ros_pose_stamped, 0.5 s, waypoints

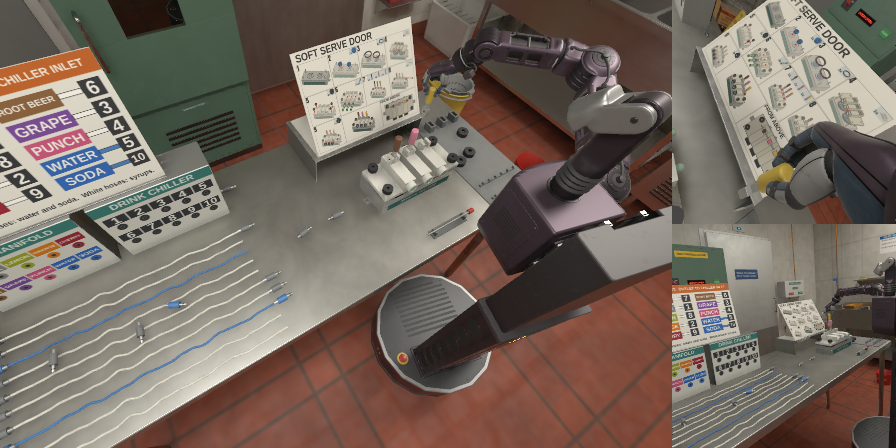R 566 1 1051, 0 0 -100, 72 70 0, 14, tips 13 26 105, 20 52 105, 5 53 106, -9 35 47, -18 35 43. Base. Camera -189 572 1703, 48 -18 -86, -29 -96 4
pose: {position: {x: 0.5660, y: 0.0012, z: 1.0514}, orientation: {x: 0.388, y: 0.922, z: 0.000, w: 0.000}}
gripper: {position: 0.0141}
thumb: {thumb_x: 0.0130, thumb_y: 0.0257, thumb_z: 0.1047}
index: {index_x: 0.0198, index_y: 0.0518, index_z: 0.1053}
middle: {middle_x: 0.0046, middle_y: 0.0528, middle_z: 0.1060}
ring: {ring_x: -0.0088, ring_y: 0.0352, ring_z: 0.0472}
little: {little_x: -0.0182, little_y: 0.0346, little_z: 0.0430}
base: {forward: 0.0000, left: 0.0000, turn_left: 0.000}

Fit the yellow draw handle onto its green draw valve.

pose: {position: {x: 0.4662, y: 0.0472, z: 1.0662}, orientation: {x: 0.388, y: 0.922, z: 0.000, w: -0.002}}
gripper: {position: 0.0002}
thumb: {thumb_x: 0.0142, thumb_y: 0.0445, thumb_z: 0.0984}
index: {index_x: 0.0183, index_y: 0.0429, index_z: 0.1023}
middle: {middle_x: 0.0045, middle_y: 0.0420, middle_z: 0.1016}
ring: {ring_x: -0.0090, ring_y: 0.0354, ring_z: 0.0470}
little: {little_x: -0.0178, little_y: 0.0347, little_z: 0.0428}
base: {forward: -0.0001, left: 0.0000, turn_left: 0.000}
